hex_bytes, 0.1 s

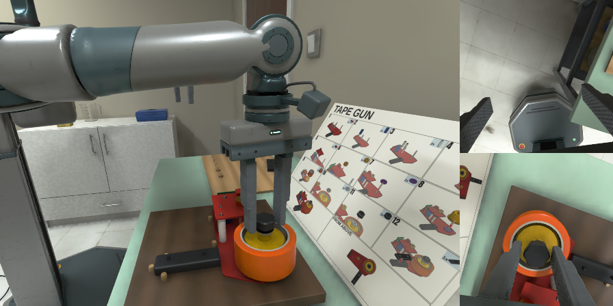R 51 223 340, 0 100 0, -93 0 -36, 42. L -227 94 1189, 0 100 0, 60 0 -80, 128. Base. Camera 334, -1 30 95, 100 3 0

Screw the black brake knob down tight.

8007FF7F97FF804591AB6800800800800800800000800800800
